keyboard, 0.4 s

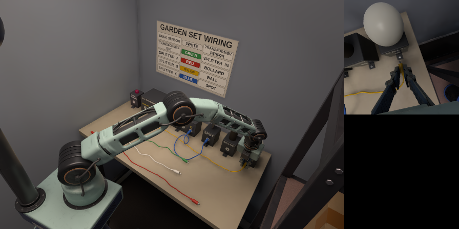R 405 796 673, 17 96 21, 77 0 -64, 12. Base. Camera 857, 3 60 80, 100 -6 0

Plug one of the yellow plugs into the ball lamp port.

> d5 f2 w6 q3 x12
